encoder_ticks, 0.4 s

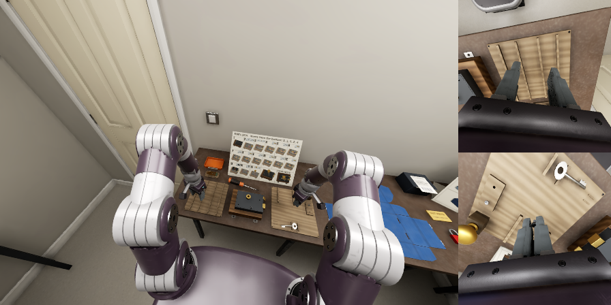R joints 8 35 30 87 -1 27 -53, 466 -245 1009, 1 -1 -100, -72 69 -1, 8. L joints 13 17 37 105 1 21 -33, 379 260 1046, 0 0 -100, 33 94 0, 46. Torso joints 869. Base. Camera 23 18 1748, 69 15 -70, 22 -98 0
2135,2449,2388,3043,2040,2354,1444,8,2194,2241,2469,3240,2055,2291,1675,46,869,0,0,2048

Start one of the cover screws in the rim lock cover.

1984,2419,2408,3083,2047,2329,1072,0,2195,2241,2469,3240,2056,2290,1673,46,869,0,0,2048
